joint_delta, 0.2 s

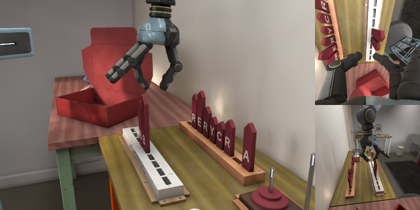R joints -7 45 46 113 -43 48 -152, 488 402 216, -7 -9 -99, -63 -77 11, 30, tips 0 -28 176, 30 124 157, 0 26 178, -30 125 157. Torso joints 661. Base. Camera 933 -273 385, -52 80 -28, 84 54 -3

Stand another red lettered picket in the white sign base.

R465528499426505538494501t500500500i500500500m500500500r500499500 B500500500
